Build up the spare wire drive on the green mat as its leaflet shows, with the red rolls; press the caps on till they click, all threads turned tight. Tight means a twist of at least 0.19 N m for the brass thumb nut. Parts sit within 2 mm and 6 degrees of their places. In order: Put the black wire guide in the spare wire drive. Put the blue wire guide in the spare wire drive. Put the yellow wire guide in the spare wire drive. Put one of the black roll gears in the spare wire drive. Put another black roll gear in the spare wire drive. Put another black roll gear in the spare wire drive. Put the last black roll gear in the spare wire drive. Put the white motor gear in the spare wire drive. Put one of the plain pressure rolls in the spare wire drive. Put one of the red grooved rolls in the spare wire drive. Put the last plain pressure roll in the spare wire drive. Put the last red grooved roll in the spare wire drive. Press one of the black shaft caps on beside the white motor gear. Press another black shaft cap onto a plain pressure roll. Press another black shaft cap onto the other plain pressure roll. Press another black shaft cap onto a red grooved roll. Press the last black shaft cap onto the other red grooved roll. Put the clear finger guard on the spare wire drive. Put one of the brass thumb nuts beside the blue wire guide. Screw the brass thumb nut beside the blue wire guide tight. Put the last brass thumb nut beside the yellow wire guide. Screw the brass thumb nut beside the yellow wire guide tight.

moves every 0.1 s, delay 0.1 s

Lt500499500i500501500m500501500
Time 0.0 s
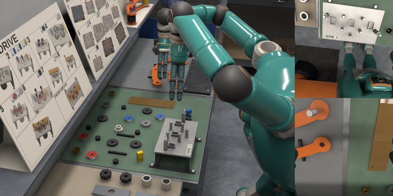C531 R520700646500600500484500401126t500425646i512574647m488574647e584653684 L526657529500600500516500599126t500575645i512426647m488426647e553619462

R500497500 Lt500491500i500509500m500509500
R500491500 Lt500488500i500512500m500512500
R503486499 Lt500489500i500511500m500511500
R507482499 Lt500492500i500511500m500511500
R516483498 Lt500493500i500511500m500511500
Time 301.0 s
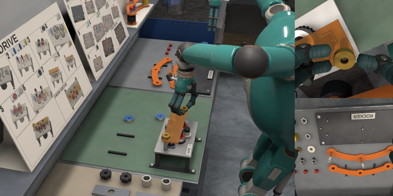C531 R579668699500600500477500403126t500425646i512574647m488574647e633632746 L536700556500600500562500579031t500525629i512477631m488477631e572619494

L499500500500444500500
L500500500500444500500e500496501
L500500500499444500500
L500499500499444500500
L500500500500444500500
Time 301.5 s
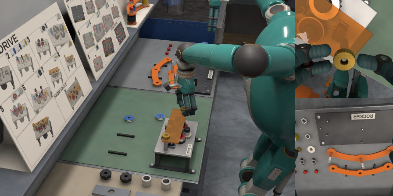C531 R579668699500600500477500403126t500425646i512574647m488574647e633633746 L535700556500600499461501592031t500525629i512477631m488477631e572619495

L500500500500443500500e500496501
L500500500500444500500
L500500500500444501500
L500501500499444500500e499497501
L500500500499444500500
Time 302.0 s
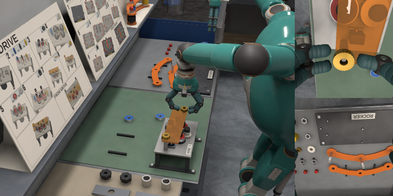C531 R579668699500600500477500403126t500425646i512574647m488574647e633633746 L536700556500600500401500510031t500525629i512477631m488477631e572618495

L500499500500444500500
L501500500500444500500e500497500
L500500500500443500500
L500500500500444500500
L500501499500444500500e500496501
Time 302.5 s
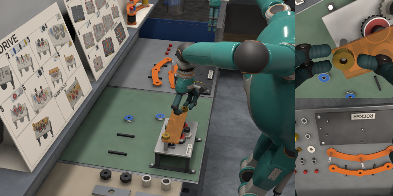C531 R579668699500600500477500403126t500425646i512574647m488574647e633632746 L536700556501600500443500418031t500525629i512477631m488477631e572617496

L500500500499443500500
L500499501499448500500
L501501500500468500500
L500500500500488501500
hold
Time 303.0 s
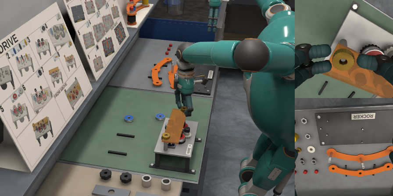C531 R579668699500600500477500403126t500425646i512574647m488574647e633632746 L536700556501600500521499402031t500525629i512477631m488477631e572615496

hold
L500500500501501500500t500495500i500504500m500504500
Lt500494500i500505500m500505500
L500500500501501500500i500505500m500505500
L500500500500502500500t500497500i500505500m500505500
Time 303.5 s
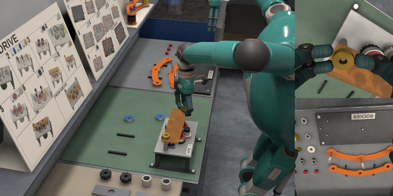C531 R579668699500600500477500403126t500425646i512574647m488574647e633632746 L536700556500600500522500402023t500521629i512480631m488480631e573616496

L500500500500502500500t500502500i500500499m500500499
L500500500500503500500t500499499i500501499m500501499
L500500500500507500500t500496497i500503498m500503498
L500500500500512500500t500495497i500504498
L500500500500520500500t500494497i500505498m500505498
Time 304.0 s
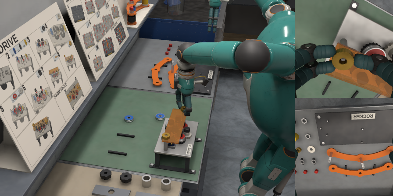C531 R579668699500600500477500403126t500425646i512574647m488574647e633632746 L536700556500600500513500401020t500520629i512482630m488483630e573616495

L500500500500529500500m500505499e499498501
L500500500500541500500t500495498i500505499
L500500500500551500500
L500500500500555500500t500494498
L500500500500555500500e499501499
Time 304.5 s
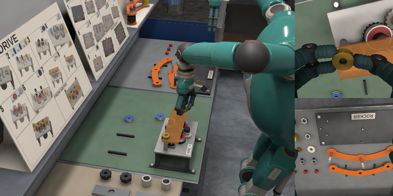C531 R579668699500600500477500403126t500425646i512574647m488574647e633632746 L535700556500600500443501418019t500519629i512483630m488484630e573616495

L500500500500556500500
L501500500500556501500
L501500500500556501500e500501498
L501500500500556500500
L501500500500556500500
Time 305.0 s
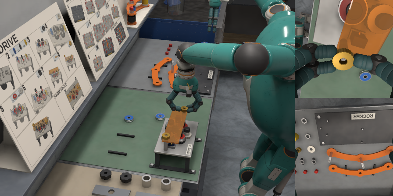C531 R579668699500600500477500403126t500425646i512574647m488574647e633632746 L535700556500600500400500509018t500519629i512484630m488484630e572618495

L501500500500556500500e499501500
L501500500500555500500
L501500500500555500500
L501500499500556500500e500501499
L501500499500556500500
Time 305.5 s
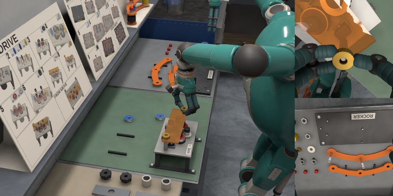C531 R579668699500600500477500403126t500425646i512574647m488574647e633633746 L536700556500600500459500591018t500519629i512484630m488484630e572619495

L501500499501556500500
L501500499501556500500e501501498
L500500499500556500500
L500500499500555500500
L500500499500555500500
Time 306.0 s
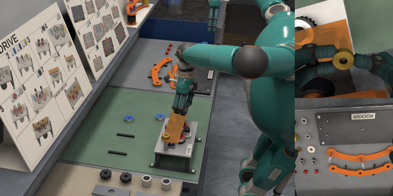C531 R579668699500600500477500403126t500425646i512574647m488574647e633633746 L536700556501600500560500580018t500519629i512484630m488484630e572620494

L500501499501553501500e501500499
L500500499501540500500
L500500499500526500500
L500501499500520500500
L500500499500519500500
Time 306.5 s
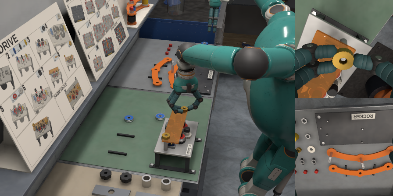C531 R579668699500600500477500403126t500425646i512574647m488574647e633633746 L536700556500600500598500517018t500519629i512484630m488484630e572620494

L500500499500518500500
L500500499500520500500
L500500499500534500500i500505497
L500501499500548500500e500499500
L500500499500554500500
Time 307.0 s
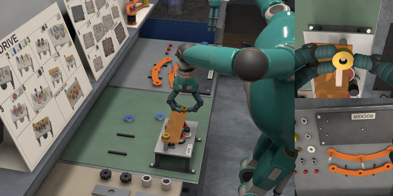C531 R579668699500600500477500403126t500425646i512574647m488574647e633633746 L536700556500600500594500467018t500519629i512483630m488484630e572621493

L500500499500552500500
L500500499501533500500
hold
L500500500500502500500
hold
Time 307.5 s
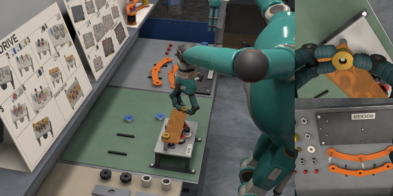C531 R579668699500600500477500403126t500425646i512574647m488574647e633633746 L536700556500600501559500419018t500519629i512483630m488484630e572622493

L500500500500499500500t500496498i500504498m500503498
L500500500500496500500t500499500i500502500m500501500
L500500500499491500500t500501500i500499500m500499500
L500500500499481500500t500502500i500498500m500498500
L500501500500470500500t500503500i500496500m500497500e500497501
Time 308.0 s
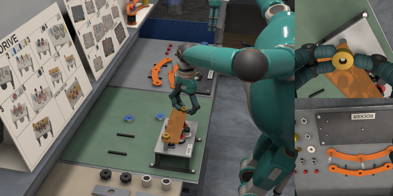C531 R579668699500600500477500403126t500425646i512574647m488574647e633633746 L536700556500600499567499425021t500520630i512482630m488482631e572622493

L500501500500459500500t500504500i500495500m500496500
L500500500500449500500t500504500i500495500m500495500
L500500500500445500500i500497500
L500499500500444501500t500501500m500498500e501495501
L500500500500444501500
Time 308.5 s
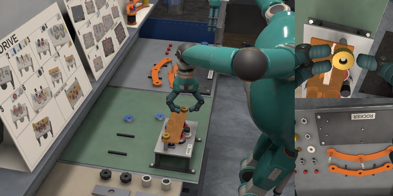C531 R579668699500600500477500403126t500425646i512574647m488574647e633633746 L536700556501600499600499504031t500525629i512477630m488477631e572621494

L500500501500444500500
L500500500500444500500
L499500500500444500500e500497501
L499500500500444500500
L500500501500443501500
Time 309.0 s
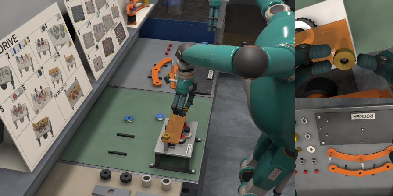C531 R579668699500600500477500403126t500425646i512574647m488574647e633633746 L535700556501600500544500590031t500525629i512477630m488477631e572620494

L500500500499444500500
L500500500500444500500e500496501
L500500500500444500500
L500500500500443500500
L499500500500443500500
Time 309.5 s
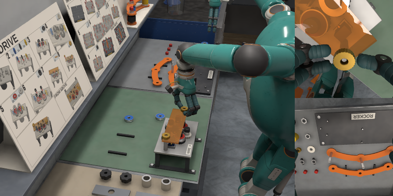C531 R579668699500600500477500403126t500425646i512574647m488574647e633633746 L536700556501600500443500582031t500525629i512477630m488477631e572619495

L500500500499444500500e499496501
L500500500499444500500
L500500500500444501500
L500500500500443501500e500496501
L500500500500444500500
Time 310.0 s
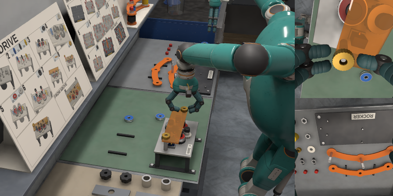C531 R579668699500600500477500403126t500425646i512574647m488574647e633633746 L535700556500600500401500489031t500525629i512477630m488477631e572618495

L500500500500444500500
L501501500500444500500e499497501
L500500500500444500500
L500499500500444500500
L501500500500444500500e499497502
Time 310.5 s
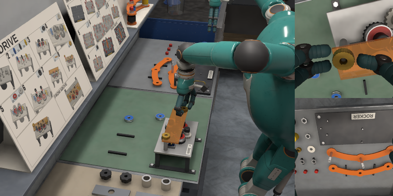C531 R579668699500600500477500403126t500425646i512574647m488574647e633632746 L535700556500600500462500408031t500525629i512477630m488477631e572616496

L501500500500448500500
L500500500500467500500
L500501500500488500500
L500500500
hold
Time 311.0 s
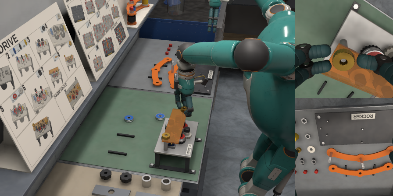C531 R579668699500600500477500403126t500425646i512574647m488574647e633632746 L536700556500600500522500402031t500525629i512477630m488477631e572615496

Lt500495500i500504500m500504500
L500499500t500494500i500505500m500505500
Lm500505500
L499499499500501500500t500497500i500505500m500505500
L499499500500502500500t500502500i500505500m500505500
L500500500500502500500i500500501m500501499
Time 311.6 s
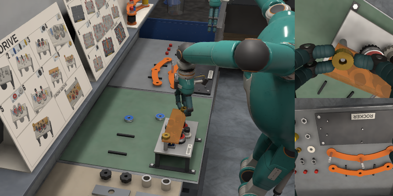C531 R579668699500600500477500403126t500425646i512574647m488574647e633632746 L536700556500600500521500402021t500520630i512481630m488481631e572615496

L500500500500504500500t500496497i500503498m500503498
L500500499500507500500t500490495i500507496m500507496
L500500499500511500500t500487493i500510495m500510495
L500500500500520500500m500510495
L500500500500529500500t500488494i500511495m500512495
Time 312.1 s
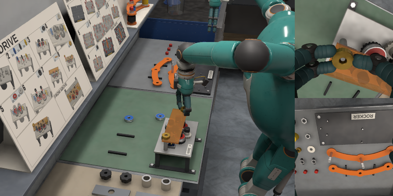C531 R579668699500600500477500403126t500425646i512574647m488574647e633632746 L535700556500600500510500400018t500518628i512483630m488484630e572616496

L500499500501541500500e500499500
L500499500500551500500m500511495
L500500500500555500500
L500500500500555500500
L501500500500556500500e499501499
